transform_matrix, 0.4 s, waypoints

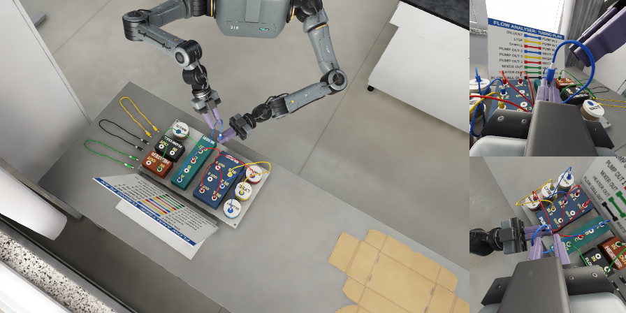R 607 -129 999, 45 36 -82, 63 -78 0, 24. L 637 -102 924, 63 -78 0, -78 -63 0, 4. Base. Camera 1330 -77 2249, -42 2 -91, -4 100 4
right matrix: 0.637 0.626 0.450 0.607 0.512 -0.780 0.360 -0.129 0.576 0.001 -0.817 0.999; gripper: 0.024
left matrix: 0.002 -0.776 0.630 0.637 -0.001 -0.630 -0.776 -0.102 1.000 0.001 -0.001 0.924; gripper: 0.004
base: 0.000 0.000 0.000

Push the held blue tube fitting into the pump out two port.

right matrix: 0.641 0.628 0.442 0.630 0.513 -0.779 0.362 -0.113 0.571 -0.006 -0.821 0.962
left matrix: 0.001 -0.777 0.630 0.637 -0.001 -0.630 -0.777 -0.102 1.000 0.000 -0.001 0.924; gripper: 0.000
